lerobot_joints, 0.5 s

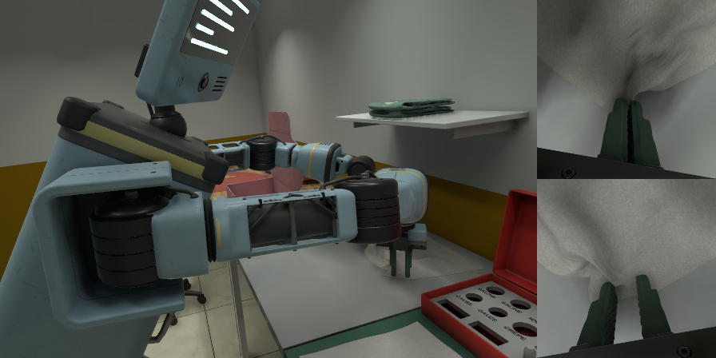R joints 117 5 -102 54 95 -78 -3, 626 -39 13, 0 1 -100, 79 -61 -1, 20. L joints 120 19 -102 62 94 -78 -22, 640 148 30, 1 1 -100, -91 -42 -1, 2. Torso joints 356. Base. Camera 134 -691 466, 25 94 -24, 95 -28 -10
{"right_j1.pos": 117.4, "right_j2.pos": 4.7, "right_j3.pos": -101.7, "right_j4.pos": 53.8, "right_j5.pos": 95.0, "right_j6.pos": -77.9, "right_j7.pos": -3.2, "right_grip.pos": 19, "left_j1.pos": 119.8, "left_j2.pos": 18.7, "left_j3.pos": -102.1, "left_j4.pos": 62.3, "left_j5.pos": 94.4, "left_j6.pos": -78.4, "left_j7.pos": -21.6, "left_grip.pos": 2, "t1.pos": 355.6, "forward.pos": 0.0, "left.pos": 0.0, "turn_left.pos": 0.0}

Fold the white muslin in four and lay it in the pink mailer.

{"right_j1.pos": 117.1, "right_j2.pos": 4.5, "right_j3.pos": -101.8, "right_j4.pos": 53.6, "right_j5.pos": 95.0, "right_j6.pos": -77.8, "right_j7.pos": -3.2, "right_grip.pos": 16, "left_j1.pos": 119.8, "left_j2.pos": 18.7, "left_j3.pos": -102.1, "left_j4.pos": 62.1, "left_j5.pos": 94.4, "left_j6.pos": -78.5, "left_j7.pos": -21.7, "left_grip.pos": 0, "t1.pos": 355.5, "forward.pos": 0.0, "left.pos": -0.1, "turn_left.pos": 0.0}
